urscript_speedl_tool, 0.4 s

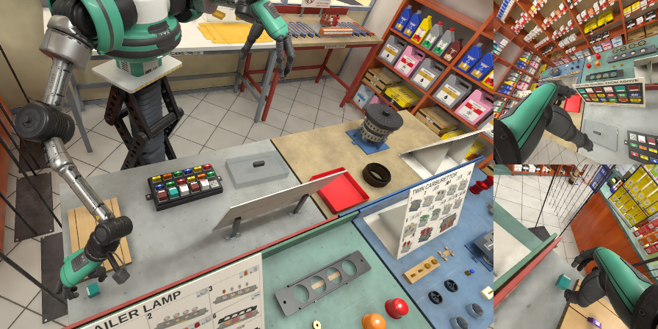R -277 799 218, 0 100 0, -83 0 -55, 48, tips 15 15 124, 24 78 125, 6 78 125, -10 40 66, -22 39 60. L 102 317 630, 0 100 0, -87 0 49, 96, tips 15 12 123, 21 -106 124, 4 -106 125, -13 -107 122, -28 -104 102. Base. Camera 871, 14 74 66, 98 -19 0

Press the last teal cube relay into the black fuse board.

speedl(in_tool([0.001, 0.001, 0.016, 0.00, 0.00, 0.00]), a=5) # right
rq_move(126) # right
set_thumb([0.000, 0.000, 0.000]) # right
set_index([0.000, 0.000, 0.000]) # right
set_middle([0.000, 0.000, 0.000]) # right
set_ring([0.000, 0.000, 0.000]) # right
set_little([0.000, 0.000, 0.000]) # right
speedl(in_tool([0.000, 0.000, 0.000, 0.00, 0.00, 0.00]), a=5) # left
rq_move(0) # left
set_thumb([0.000, 0.000, 0.000]) # left
set_index([0.000, 0.000, 0.000]) # left
set_middle([0.000, 0.000, 0.000]) # left
set_ring([0.000, 0.000, 0.000]) # left
set_little([0.000, 0.000, 0.000]) # left
set_base([0.000, 0.000, 0.000])
